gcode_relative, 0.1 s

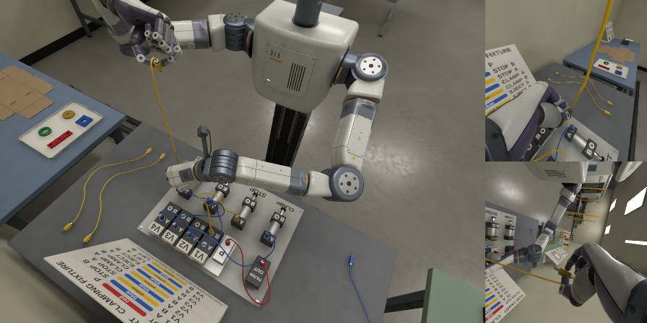R 488 -168 564, 63 51 -58, -63 78 0, 3, tips 16 33 107, 19 57 107, 7 45 63, -10 43 56, -22 42 51. L 531 -158 225, -37 -51 -78, -81 59 0, 0, tips 11 -43 124, 17 -50 125, 7 -45 63, -11 -43 56, -22 -41 51. Base. Camera 814 210 897, -51 -26 -82, -50 87 3

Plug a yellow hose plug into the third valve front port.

T1 G91 G1 X-0.6 Y0.8 Z0.8 A0.0 B0.0 C0.0 S0.0
